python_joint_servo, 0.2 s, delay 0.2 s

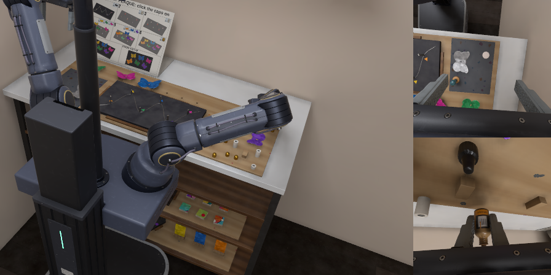R joints 55 50 43 82 -17 26 -56, 623 -372 902, 62 35 -71, -49 87 1, 24. L joints 18 18 4 67 -24 103 -16, 412 426 1149, -22 0 -97, 0 100 0, 110. Torso joints 523. Base. Camera -795 -530 1905, 74 18 -65, 34 -93 13
right.servo_j([0.962, 0.875, 0.754, 1.427, -0.296, 0.454, -0.982])
right.gripper.move(0.024)
left.servo_j([0.321, 0.312, 0.071, 1.161, -0.421, 1.793, -0.279])
left.gripper.move(0.110)
torso.move(0.523)
base.move(0.000, 0.000, 0.000)

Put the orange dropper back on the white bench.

right.servo_j([0.812, 0.723, 0.667, 1.623, -0.182, 0.425, -0.672])
right.gripper.move(0.021)
